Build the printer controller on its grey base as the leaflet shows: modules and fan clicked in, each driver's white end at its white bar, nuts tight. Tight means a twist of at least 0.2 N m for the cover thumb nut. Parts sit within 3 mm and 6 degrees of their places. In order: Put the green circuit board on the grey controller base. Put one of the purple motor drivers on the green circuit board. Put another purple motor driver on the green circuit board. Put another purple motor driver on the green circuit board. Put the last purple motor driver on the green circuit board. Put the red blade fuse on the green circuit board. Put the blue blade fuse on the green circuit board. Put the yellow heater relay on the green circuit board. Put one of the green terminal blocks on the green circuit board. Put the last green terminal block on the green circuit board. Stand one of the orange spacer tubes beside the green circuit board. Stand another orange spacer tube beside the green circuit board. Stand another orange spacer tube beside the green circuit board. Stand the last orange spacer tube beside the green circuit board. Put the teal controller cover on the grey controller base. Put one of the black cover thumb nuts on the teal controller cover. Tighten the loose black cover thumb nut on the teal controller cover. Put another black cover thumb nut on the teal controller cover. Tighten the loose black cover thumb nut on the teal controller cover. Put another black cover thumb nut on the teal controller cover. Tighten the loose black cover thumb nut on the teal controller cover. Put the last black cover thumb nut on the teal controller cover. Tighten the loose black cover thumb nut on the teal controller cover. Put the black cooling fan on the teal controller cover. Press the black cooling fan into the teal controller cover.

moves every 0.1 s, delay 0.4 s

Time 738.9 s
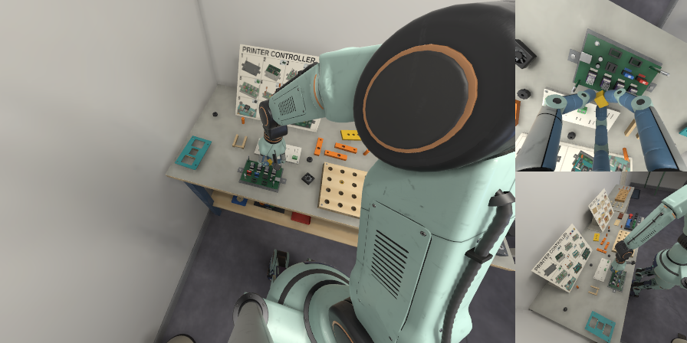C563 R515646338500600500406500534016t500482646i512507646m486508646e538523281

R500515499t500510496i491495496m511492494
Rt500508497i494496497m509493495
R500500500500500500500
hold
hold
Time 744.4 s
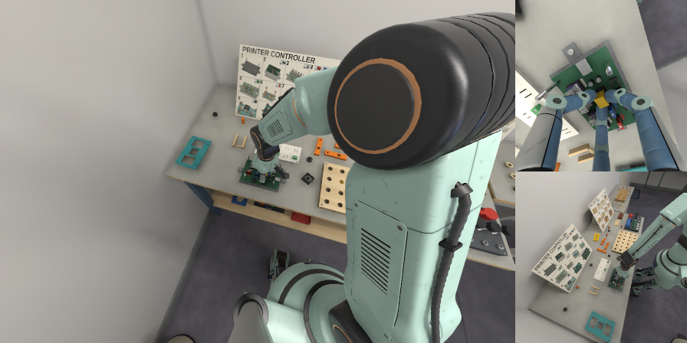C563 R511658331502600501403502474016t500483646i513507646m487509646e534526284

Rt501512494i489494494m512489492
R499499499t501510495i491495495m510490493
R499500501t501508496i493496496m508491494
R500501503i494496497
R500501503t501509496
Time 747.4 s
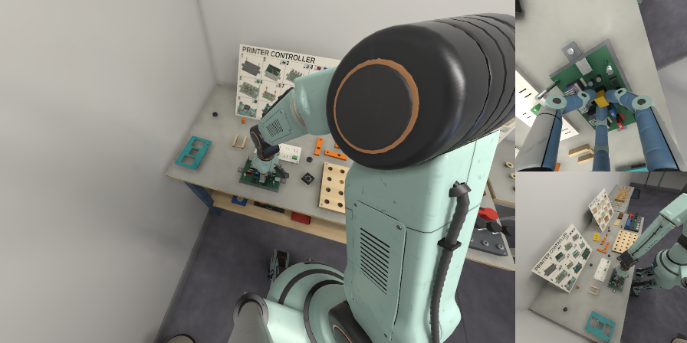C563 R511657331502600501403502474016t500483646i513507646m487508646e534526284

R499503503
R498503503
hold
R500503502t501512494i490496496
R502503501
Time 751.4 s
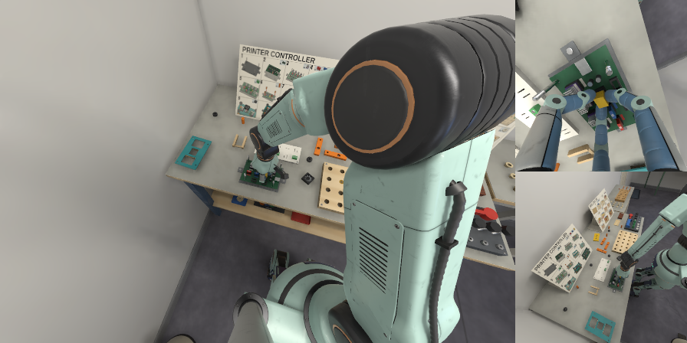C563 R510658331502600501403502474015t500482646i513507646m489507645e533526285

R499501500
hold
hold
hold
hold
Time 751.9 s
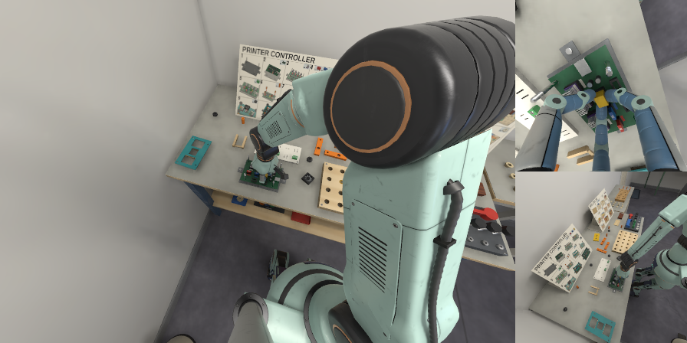C563 R510659331502600501403502474015t500482646i513507646m489507645e533526284

R500503500
R500505500
R499507500
R499509500
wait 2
R501503499
R501499499
R501498499
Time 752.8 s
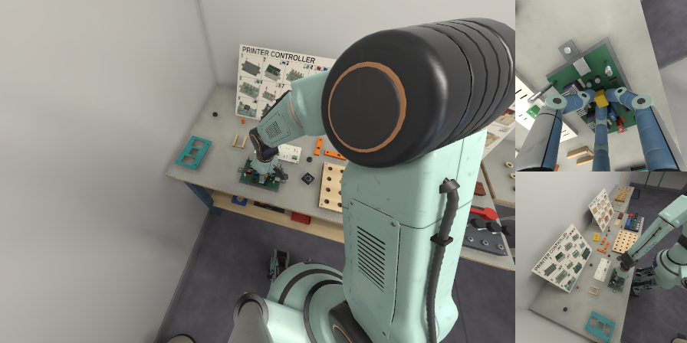C563 R510659331502600502403502474013t500483646i514506645m491505643e533527285

R501497500
hold
hold
R500499499500500500500
hold
hold
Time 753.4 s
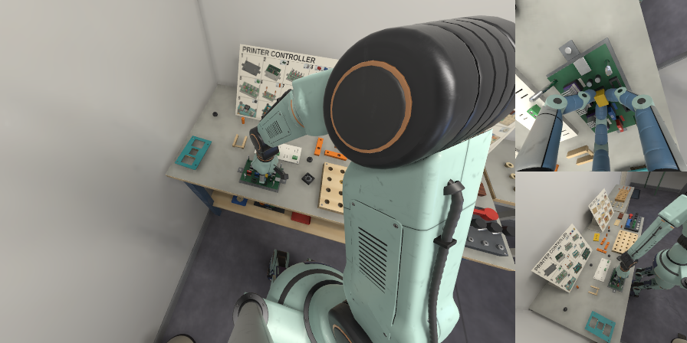C563 R510659331502600501403502474013t500483646i515506646m491506644e533526284

R500501500
R500503500
hold
hold
hold
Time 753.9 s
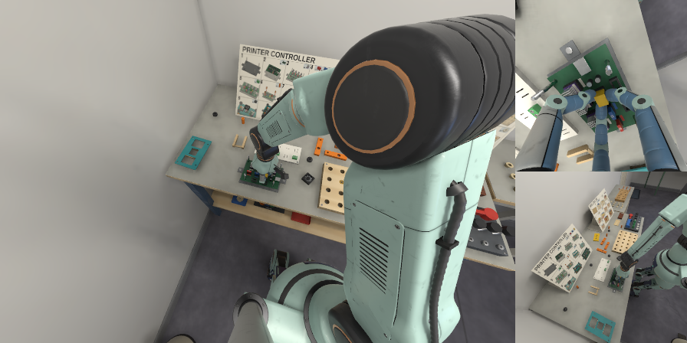C563 R510658331502600501404502474013t500483646i514506646m491506644e533526284

Rt500508496i489494494m509495495
Rt500499500i499500500m501500500
Rt500498500i502501500m498501500
Rt500496500i503502500m496502500
Rt500495500i504503500m493504501
Rt500495500i504504500m491505502
Rt500497500
Ri502503501
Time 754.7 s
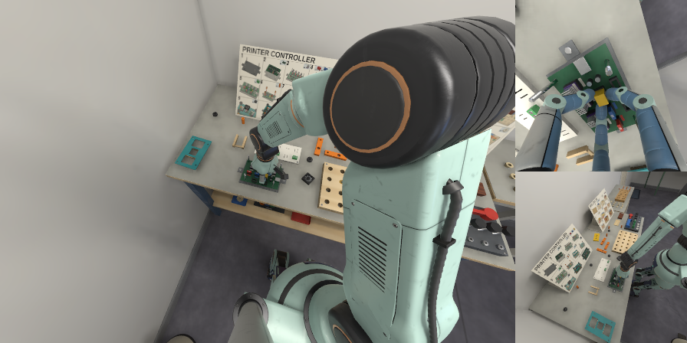C563 R510659331502600501404502474017t500481646i517507646m490507644e533526284

Rt500501500i502503501
hold
Ri502503501m498500501
Ri503503502
hold
R500494500i503503502
R500482500
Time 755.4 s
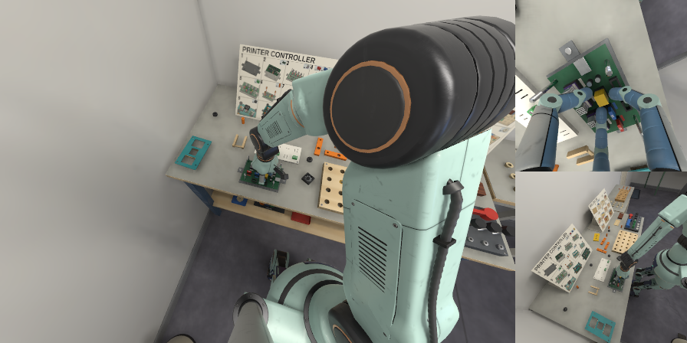C563 R510659331502600501403502474030t500477646i519511646m480512646e533526284

R506472503t500498500i502501500m498501500
R516467510i500499499m499501500
R529473519
R540484527499501501500
R546493531
R548498532
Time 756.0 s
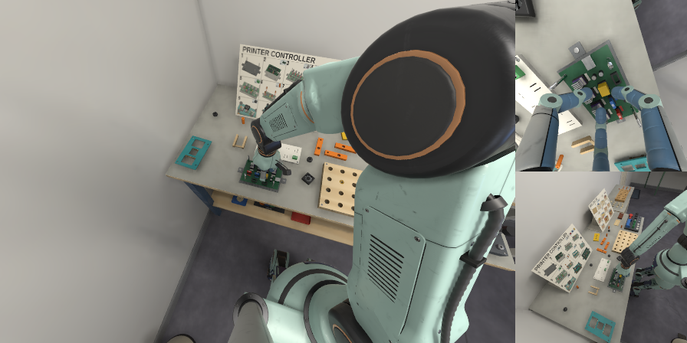C563 R512650332502600501403502474034t500476646i522514647m479512647e536523281

R545503530
R540509526
R527516518
R514521509
R503517502
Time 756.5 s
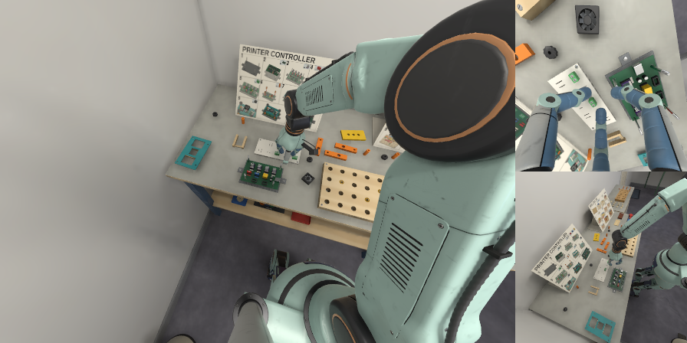C563 R535644346500600500403500475034t500475646i522513647m478512647e546522282

R500508500500501500500
R500502500
hold
hold
R499509499
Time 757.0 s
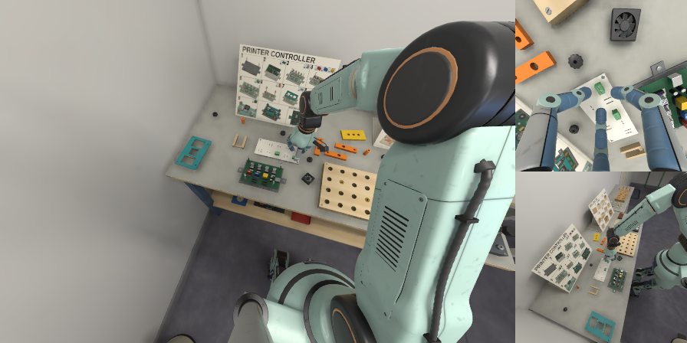C563 R545652352501600500403501475034t500475646i522513647m478512647e551529290

R499518498500501500500
R499520499
R500516500
R500512500
R500509500
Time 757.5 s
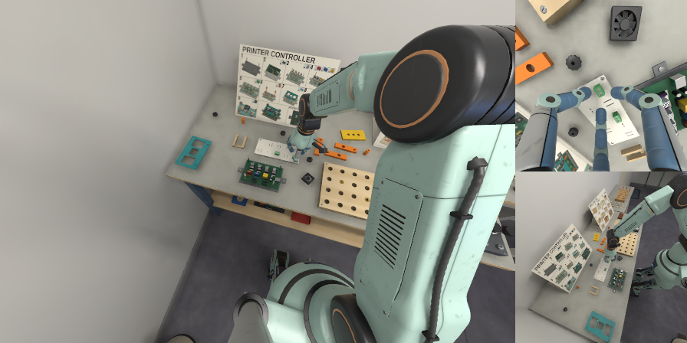C563 R544655352500600500403500476034t500475646i522513647m478512647e550530291

R500506500
hold
Rt500504500i495497500m504498500
hold
Rt500504500
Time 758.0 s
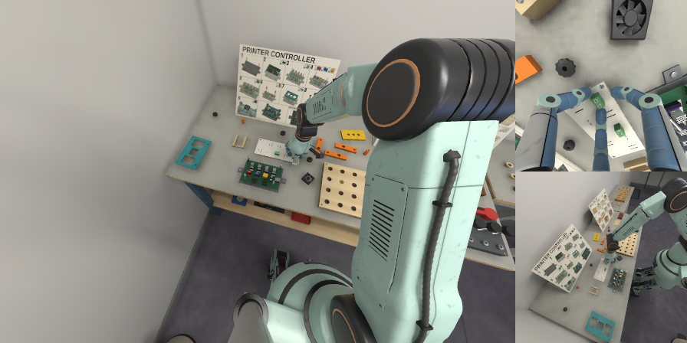C563 R544662352500600500403500476034t500475646i522513647m479512647e550534295

Rt500504500i495497500m504498500
Rt500504500i495497500m504498500
Rt500499500i495497500m499500500
Rt500502499i497498498m503498499
Rt500506497i492495495m508495496
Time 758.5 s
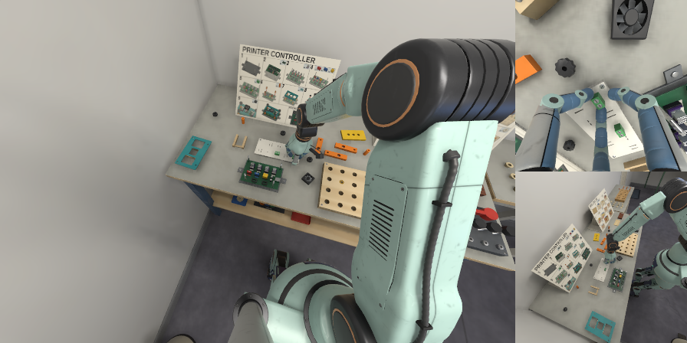C563 R544662352500600500403500476026t500479646i517510647m482511646e550534295

Rt500511496i487493492m513492494
Rt500511495i485492491m514492493
Rt500510496
hold
Ri486491492
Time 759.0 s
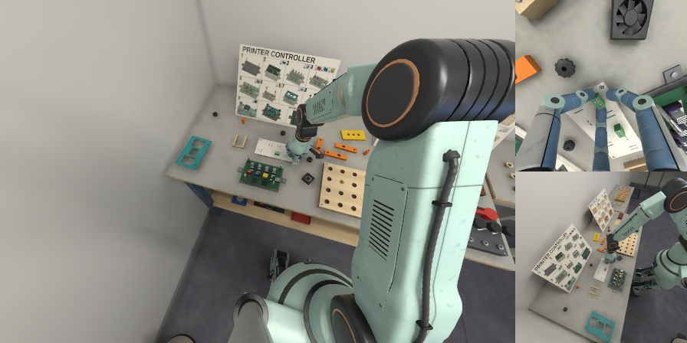C563 R544662352500600500403500476022t500481646i515509647m483510646e550534295

Rm512491494
hold
R500499500
R500494500
R500488500
R500478499t500510496i496498498m512490493
R499469499
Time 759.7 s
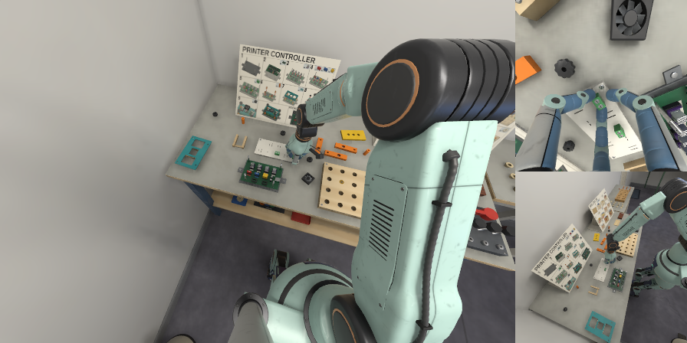C563 R544662352500600500403500476020t500482646i515509647m484510646e550534295

R493462493
R484459486m511489493
R472468475
R464482467
R459492463i495499498m511488493
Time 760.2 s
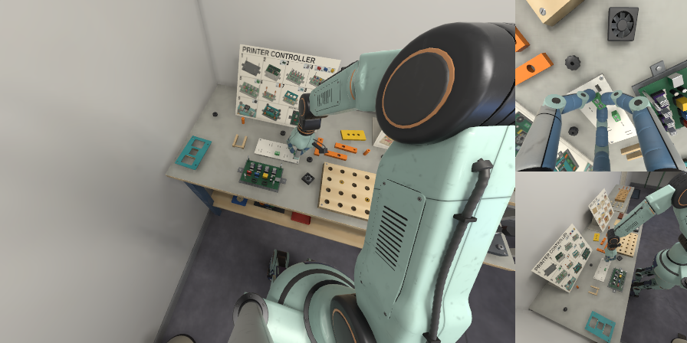C563 R544651352500600500403500476015t500482646i508504643m485511646e550529290

R458499463
R458504463499499501500
R461510464m510487493
R470522473
R480533482500500500500
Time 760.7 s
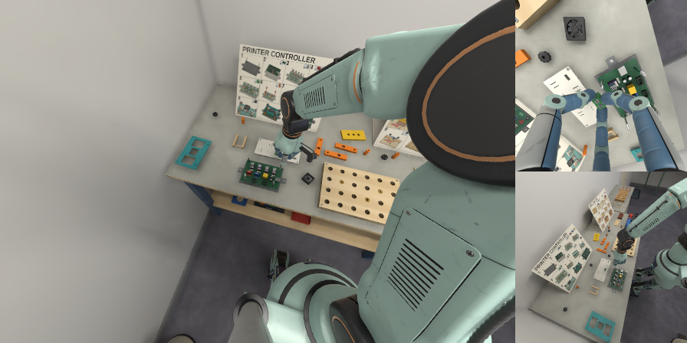C563 R526639336501600501403501476015t500482646i507504643m485510646e546518276

R490534491
R497526497
R500515500
Ri497499498m510487493
hold
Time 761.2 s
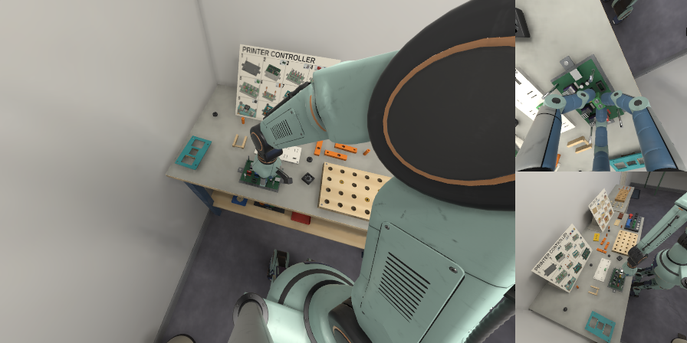C563 R510650321501600500403501475015t500481646i507504643m484510646e537518274

hold
R500502500500500499500
R500504500i497500499
R500504501500500499500
R500503502
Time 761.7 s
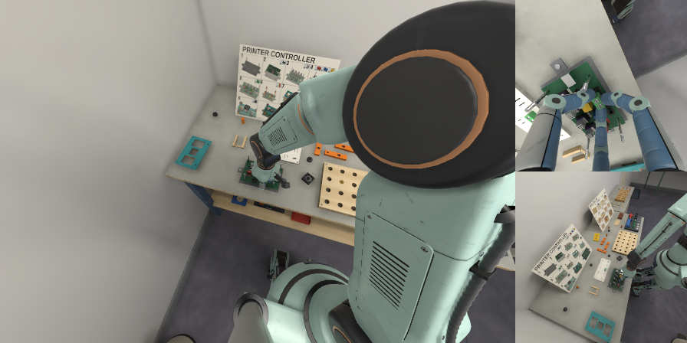C563 R510655321501600500403501475015t500481646i507504643m484509646e535521278

R499502501
R499502501t500509496i500501501m508488494
R501501500t500507497i502502502m507490496
Rm507490495
R500501500t500508496
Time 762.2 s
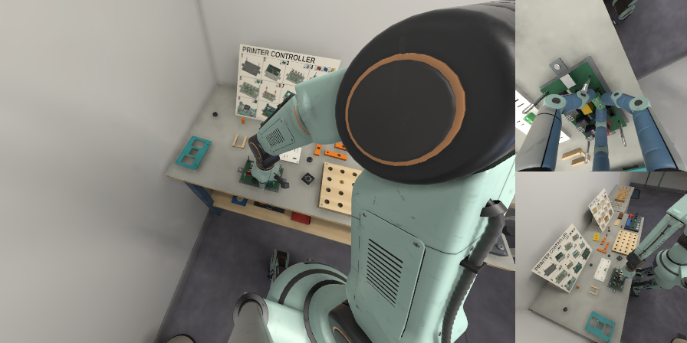C563 R510657322502600500403502476015t500481646i507504643m484509646e534522279

R497501500t500505498i500499499m505494497
R499501499t500506497m506494497
R502501499t500507497i498498498m507493496
R501501499t500508497i497498498m508492496
R498501499t500509496m508490495
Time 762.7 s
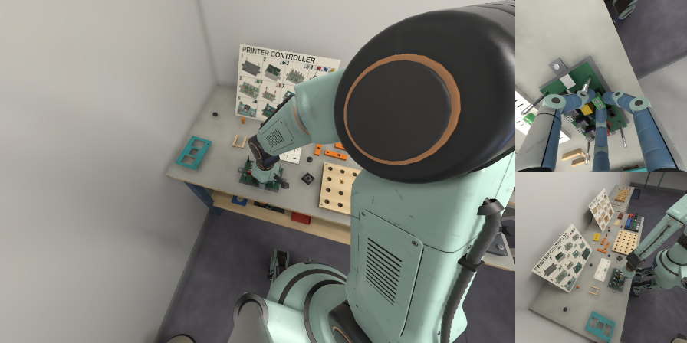C563 R510657322502600500403502476017t500481646i509506645m484509646e534523280

R499500501t500508497i499499500m507490496
R501500502
R501501501
R500502500i499499499
hold
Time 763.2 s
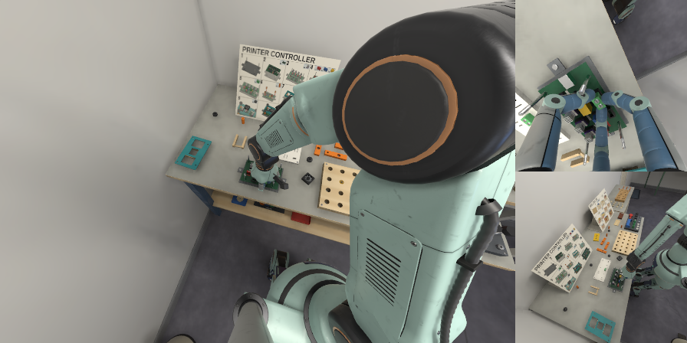C563 R509657321502600500403502476015t500481646i508505643m484510646e533523280

hold
hold
R500502500t500511495i495497497m511488493
R500505500t500512495i493496496m512487492
R500506500t500512494
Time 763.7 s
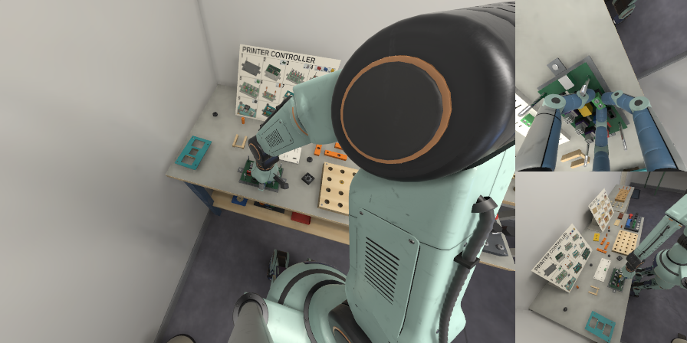C563 R510658322502600500403502476016t500481646i508505644m484510646e533523280

R500507499t500513494i493496496m513486491
R500508499t499515493i492495495m514485490
R500509500t499516492i490494493m516483488
Ri489494493m517483488
R500507500i488493492m519488489
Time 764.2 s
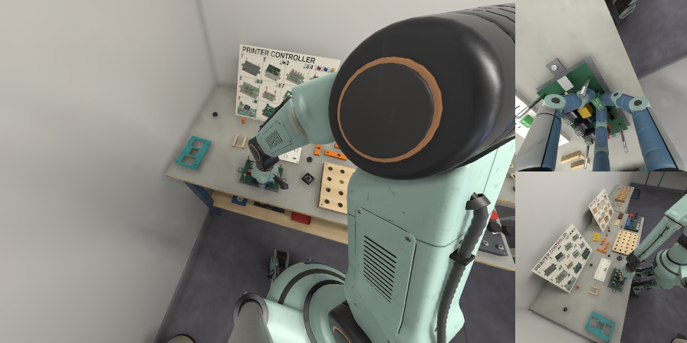C563 R510659322502600501403502476014t500481646i507504643m485510646e533524281

R500504500
R500500500
R500499500
R500498500
R500498500500500500500
hold
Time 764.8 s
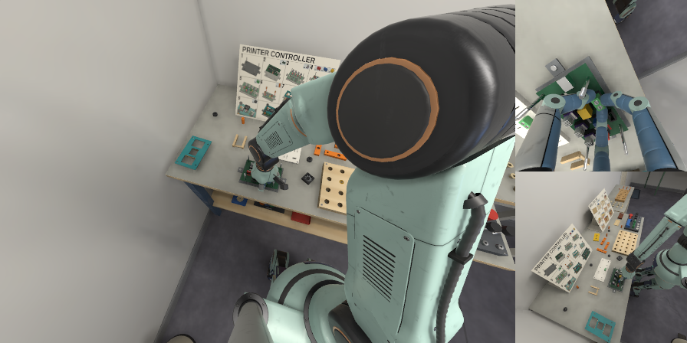C563 R510659322502600501403502476013t500482645i506504642m485510645e533524281

hold
Rt500508497i494496496m510493495
R500501500t500501500i499500500m501500500
Rt500498500i502501500m498501500
R500501500t500496500i503502500m497502500
Ri503502500m497501500
